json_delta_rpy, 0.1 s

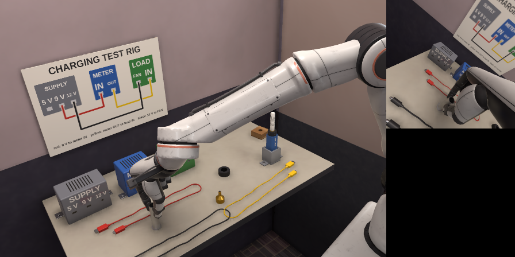R 547 410 67, 0 -1 -100, 100 -9 0, 4, tips 21 47 176, 22 83 178, 9 63 94, -14 58 83, -30 58 75. Camera -73 775 689, 66 -57 -48, -68 -73 -8

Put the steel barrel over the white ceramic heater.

{"arm": {"position": {"x": 0.0, "y": -1.1, "z": 8.8}, "grip": 0.00, "middle": {"middle_x": 0.0, "middle_y": 0.0, "middle_z": -1.2}, "little": {"little_x": -0.2, "little_y": 0.3, "little_z": -1.0}}}
